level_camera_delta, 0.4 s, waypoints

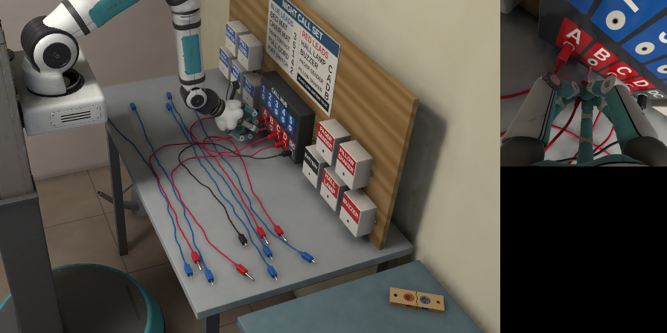R 64 1140 1709, 72 63 27, 16 23 -96, 7, tips 0 -11 140, 5 -2 136, 7 7 139, -2 13 141, -12 -10 141. Base. Camera 1201, 3 60 80, 100 -5 0

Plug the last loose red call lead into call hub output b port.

R509500504500500500497t500514491i484506486m484480480r510476479l525516477 B500500500
